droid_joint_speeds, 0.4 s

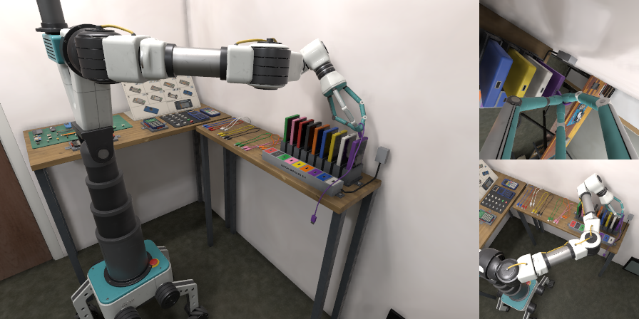R joints 89 49 -96 79 53 -106 123, 647 -560 1038, -3 -69 -72, -8 -72 69, 0, tips 0 1 195, 6 7 199, -6 7 199. Torso joints 384. Base. Camera -181 -922 1358, 58 66 -47, 75 -66 0

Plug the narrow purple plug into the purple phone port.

[0.05, 0.03, 0.03, 0.02, 0.00, -0.03, -0.06, 0.86, 0.000, 0.000, 0.000, 0.000, 0.000, 0.000, 0.000, 0.000, 0.000, 0.000, 0.000, 0.000, 0.000]
